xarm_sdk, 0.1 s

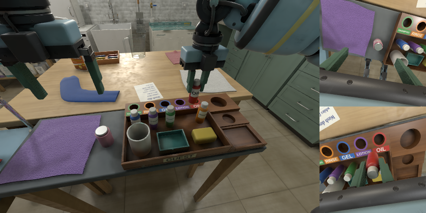R 541 -176 122, -1 1 -100, 1 -100 -1, 29. L 477 144 190, 0 0 -100, 0 -100 0, 110. Base. Head -9 42. Camera 235 -13 336, 73 -11 -67, -15 -99 0
right.set_servo_cartesian([541.0, -176.1, 122.5, -179.7, 0.4, 0.8])
right.set_gripper_position(225)
left.set_servo_cartesian([477.5, 144.3, 189.6, -180.0, 0.0, 0.1])
left.set_gripper_position(850)
base.move(0.0, 0.0, 0.0)
head.move(-8.8, 42.1)

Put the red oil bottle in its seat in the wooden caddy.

right.set_servo_cartesian([564.5, -193.9, 121.5, -179.7, 0.1, 0.8])
right.set_gripper_position(205)
left.set_servo_cartesian([477.3, 144.5, 189.4, -180.0, 0.0, 0.0])
base.move(-0.2, 0.2, 0.0)
